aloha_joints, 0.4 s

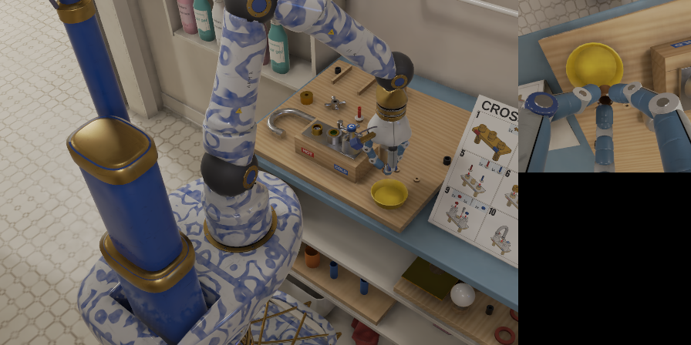R joints -4 13 -39 126 12 45 -86, 357 -176 857, -1 1 -100, 72 69 0, 12, tips 0 -13 146, 12 7 146, -13 7 146. Torso joints 432. Base. Camera -485 -652 1799, 49 52 -70, 65 -76 -10
[-0.076, 0.227, -0.676, 2.195, 0.206, 0.788, -1.495, 0.08, 0.000, -0.013, 0.146, 0.012, 0.007, 0.146, -0.013, 0.007, 0.146, 0.432, 0.000, 0.000, 0.000]

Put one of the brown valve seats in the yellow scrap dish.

[0.004, 0.319, -0.643, 2.213, 0.294, 0.692, -1.610, 0.00, 0.000, -0.004, 0.141, 0.001, 0.000, 0.140, -0.002, 0.001, 0.140, 0.432, 0.000, 0.000, 0.000]
